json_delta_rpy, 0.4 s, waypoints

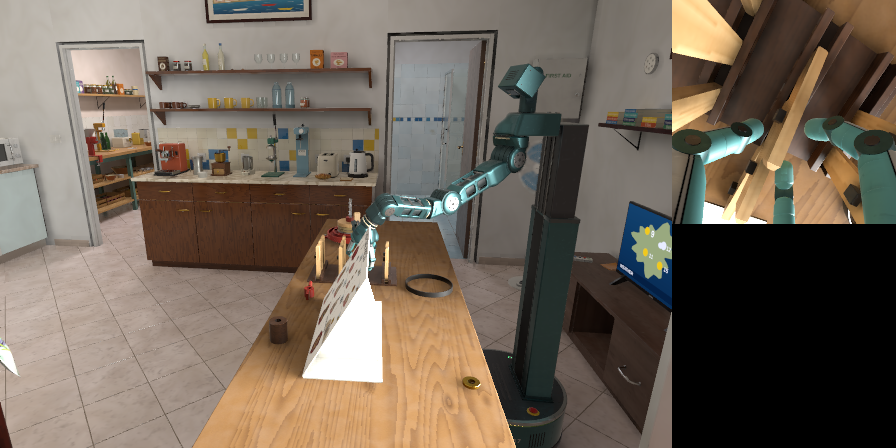R 616 308 73, 0 -16 -99, -100 -2 0, 44, tips 0 -30 153, 26 15 152, -26 15 153. Base. Camera 503 1736 635, 15 -95 -28, -99 -15 0

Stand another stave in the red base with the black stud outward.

{"arm": {"position": {"x": 0.0, "y": 0.2, "z": 0.0}, "rotation": {"roll": 0.0, "pitch": -0.1, "yaw": 0.0}, "grip": 0.22, "thumb": {"thumb_x": 0.0, "thumb_y": 6.0, "thumb_z": 0.0}, "index": {"index_x": -4.0, "index_y": -2.0, "index_z": 0.0}, "middle": {"middle_x": 5.0, "middle_y": -3.0, "middle_z": 0.0}}, "base": {"forward": -0.1, "left": 0.0, "turn_left": 0.0}}
